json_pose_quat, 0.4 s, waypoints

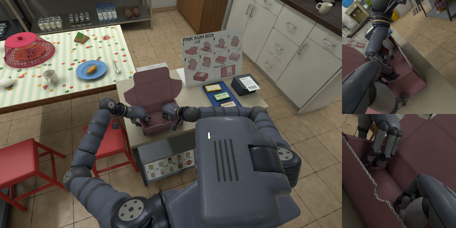R 546 -15 794, 26 14 -96, 84 46 29, 0, tips 21 44 80, 17 51 125, 6 44 74, -10 40 66, -22 39 60. L 529 114 813, -1 -17 -99, 10 98 -17, 18, tips 15 -32 123, 22 -65 125, 4 -64 125, -13 -62 122, -27 -62 109. Base. Camera 2 169 1596, 56 -22 -80, -34 -94 3
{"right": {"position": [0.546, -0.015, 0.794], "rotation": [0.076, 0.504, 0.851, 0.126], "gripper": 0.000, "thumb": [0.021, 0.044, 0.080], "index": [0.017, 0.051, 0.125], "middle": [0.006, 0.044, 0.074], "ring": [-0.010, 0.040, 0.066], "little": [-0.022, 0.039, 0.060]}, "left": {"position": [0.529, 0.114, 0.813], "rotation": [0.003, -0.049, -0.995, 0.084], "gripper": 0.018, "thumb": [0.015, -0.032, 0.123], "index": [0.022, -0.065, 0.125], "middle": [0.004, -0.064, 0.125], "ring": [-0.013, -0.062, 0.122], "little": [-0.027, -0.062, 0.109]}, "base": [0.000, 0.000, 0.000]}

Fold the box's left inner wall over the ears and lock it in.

{"right": {"position": [0.547, -0.016, 0.784], "rotation": [0.073, 0.506, 0.851, 0.117], "index": [0.016, 0.060, 0.126], "middle": [0.006, 0.044, 0.075], "ring": [-0.010, 0.040, 0.067]}, "left": {"position": [0.531, 0.114, 0.811], "rotation": [0.006, -0.053, -0.993, 0.106], "gripper": 0.001, "thumb": [0.018, -0.059, 0.113], "index": [0.021, -0.045, 0.118], "middle": [0.004, -0.058, 0.123], "ring": [-0.013, -0.059, 0.121]}}
